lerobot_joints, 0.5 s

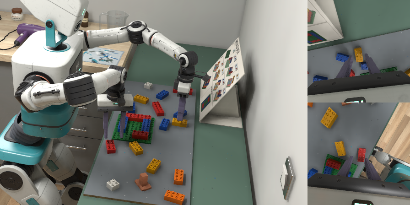R joints 127 38 -114 129 -67 73 -23, 323 -133 71, 0 1 -100, -97 -25 -1, 48. L joints 105 12 -107 59 -71 86 39, 577 90 61, 0 0 -100, -8 -100 0, 48. Torso joints 287. Base. Camera 517 -1508 1024, -3 87 -50, 99 9 9
{"right_j1.pos": 126.9, "right_j2.pos": 38.2, "right_j3.pos": -114.1, "right_j4.pos": 128.7, "right_j5.pos": -67.1, "right_j6.pos": 72.7, "right_j7.pos": -23.5, "right_grip.pos": 38, "left_j1.pos": 104.6, "left_j2.pos": 11.9, "left_j3.pos": -106.6, "left_j4.pos": 58.9, "left_j5.pos": -70.8, "left_j6.pos": 86.1, "left_j7.pos": 39.5, "left_grip.pos": 38, "t1.pos": 286.8, "forward.pos": 0.0, "left.pos": 0.0, "turn_left.pos": 0.0}

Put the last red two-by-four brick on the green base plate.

{"right_j1.pos": 126.3, "right_j2.pos": 43.8, "right_j3.pos": -116.0, "right_j4.pos": 131.4, "right_j5.pos": -69.7, "right_j6.pos": 74.1, "right_j7.pos": -28.4, "right_grip.pos": 38, "left_j1.pos": 104.7, "left_j2.pos": 11.9, "left_j3.pos": -106.6, "left_j4.pos": 58.9, "left_j5.pos": -70.8, "left_j6.pos": 86.1, "left_j7.pos": 39.5, "left_grip.pos": 38, "t1.pos": 286.8, "forward.pos": 0.1, "left.pos": 0.1, "turn_left.pos": 0.0}
